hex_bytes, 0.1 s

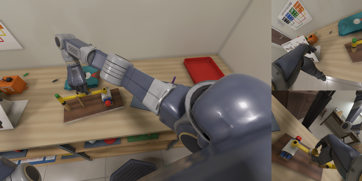R -255 502 381, -1 100 1, 30 2 -95, 18, tips 14 23 125, 16 68 126, 6 44 70, -10 40 63, -22 40 56. L -525 416 214, 0 100 0, 57 0 -82, 96, tips 15 12 123, 21 -106 124, 4 -106 125, -13 -107 122, -28 -104 102. Base. Camera 675, 0 80 60, 100 0 0

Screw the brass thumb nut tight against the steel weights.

800800800800800800DB87BC8238008477DC800800800800800800800800800800800800800800800800000800800800800800800800800800800800800800800800800800800
